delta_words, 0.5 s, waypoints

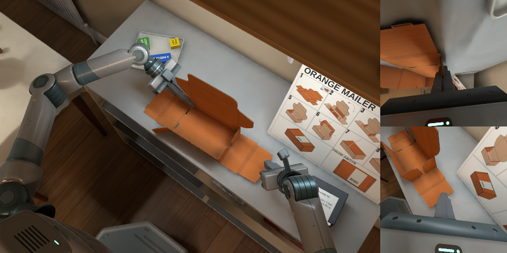R 145 1199 362, -20 83 52, 97 10 21, 0. L -104 1234 614, 67 57 -48, 58 0 81, 2. Base. Camera 1263, -8 92 39, 100 9 0

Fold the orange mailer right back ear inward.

R right 15 down 24 near 13 tipnear 1 cw 5 open 1 L left 2 up 13 away 2 tipnear 3 tipright 5 close 2 B500500500
